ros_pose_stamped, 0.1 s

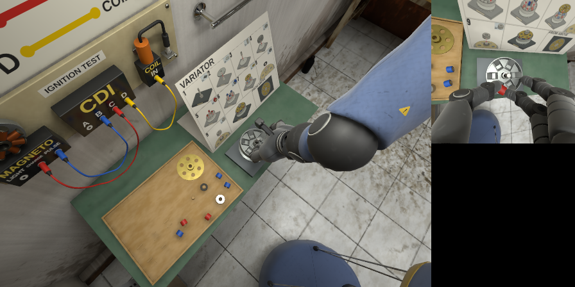R 680 -167 134, 29 -24 -93, -13 -97 21, 22, tips 0 -15 176, 15 46 179, -15 14 176. Base. Camera 643 140 750, 22 -32 -92, -77 -64 4
pose: {position: {x: 0.6797, y: -0.1668, z: 0.1340}, orientation: {x: 0.980, y: -0.047, z: 0.155, w: 0.114}}
gripper: {position: 0.0222}
thumb: {thumb_x: 0.0000, thumb_y: -0.0149, thumb_z: 0.1762}
index: {index_x: 0.0152, index_y: 0.0460, index_z: 0.1793}
middle: {middle_x: -0.0152, middle_y: 0.0137, middle_z: 0.1765}
base: {forward: 0.0000, left: 0.0000, turn_left: 0.000}

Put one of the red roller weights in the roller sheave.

pose: {position: {x: 0.6792, y: -0.1701, z: 0.1319}, orientation: {x: 0.980, y: -0.049, z: 0.155, w: 0.116}}
gripper: {position: 0.0072}
thumb: {thumb_x: 0.0000, thumb_y: -0.0065, thumb_z: 0.1730}
index: {index_x: 0.0152, index_y: 0.0464, index_z: 0.1793}
middle: {middle_x: -0.0152, middle_y: 0.0041, middle_z: 0.1727}
base: {forward: 0.0001, left: 0.0000, turn_left: 0.000}
